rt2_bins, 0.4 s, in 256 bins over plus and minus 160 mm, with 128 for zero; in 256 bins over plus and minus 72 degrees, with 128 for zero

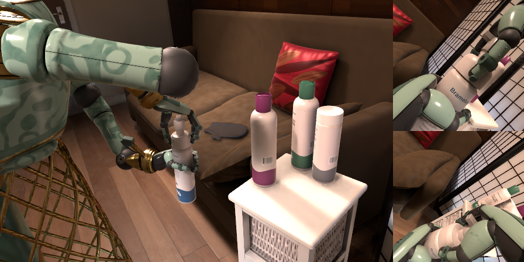R 339 -96 833, -6 -7 -100, 96 -26 -4, 38, tips 18 12 105, 17 64 105, 2 63 105. L 343 -132 774, 15 -99 2, -99 -15 0, 3, tips 14 -26 101, 18 -47 102, 3 -37 102. Camera 125 -667 1162, 36 81 -46, 88 -46 -11

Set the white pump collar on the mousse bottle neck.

0 128 129 128 124 129 81 180 128 128 128 128 128 128 128 128 128 128 128 128 128 128 128 255 128 128 128 128 128 128 128 128 128
